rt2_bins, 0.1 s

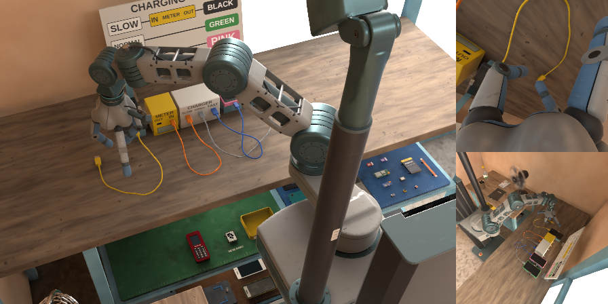R 534 423 92, 8 4 -100, 6 100 5, 26, tips 0 -22 158, 124 0 138, 0 23 158, -124 0 138. Base. Camera -489 534 1123, 62 -26 -74, -38 -92 0

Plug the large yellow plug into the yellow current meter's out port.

0 128 137 124 125 133 127 214 128 128 128 128 128 128 128 128 128 128 128 128 128 128 128
